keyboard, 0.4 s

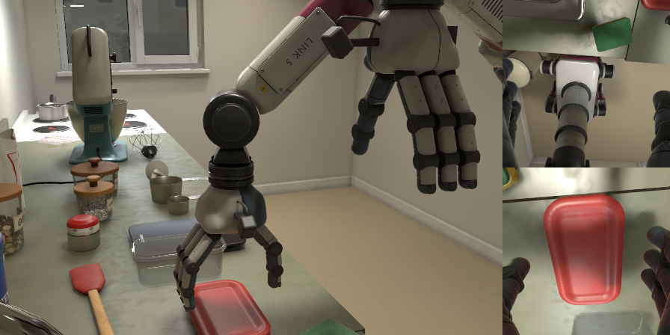R -27 335 626, -1 100 -1, -94 -1 -34, 111, tips 0 -65 145, 23 63 147, 0 63 147, -23 63 147. L 155 121 504, 0 100 0, -33 0 94, 126, tips 0 76 145, 23 -74 147, 0 -74 147, -23 -74 147. Camera 415, 0 26 97, 100 0 0

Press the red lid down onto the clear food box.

R> a1 f38 w1
